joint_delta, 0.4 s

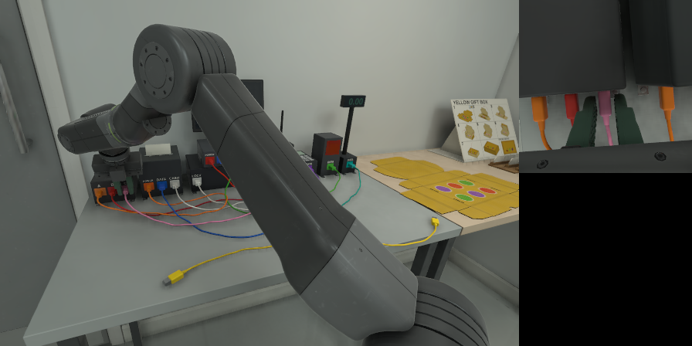R joints -39 58 48 -15 59 44, 705 378 844, 36 1 -93, 2 -100 0, 18. Torso joints 330. Base. Camera -59 242 1195, 87 -31 -39, -32 -95 3

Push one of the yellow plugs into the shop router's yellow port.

R495478515500508503500 B500500500
